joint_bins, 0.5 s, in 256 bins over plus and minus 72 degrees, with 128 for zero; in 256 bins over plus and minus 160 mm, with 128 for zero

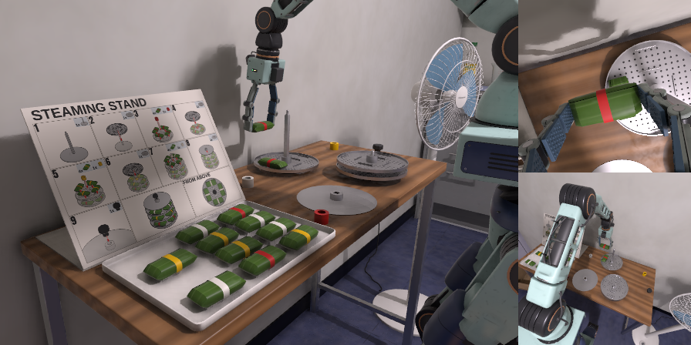R joints 3 45 -2 80 1 47 2, 651 -43 155, 13 -1 -99, -11 -99 0, 89. Torso joints 402. Base. Camera 11 917 379, 53 -79 -31, -83 -56 1

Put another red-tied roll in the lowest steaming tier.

142 148 130 110 129 126 114 156 128 128 128 128
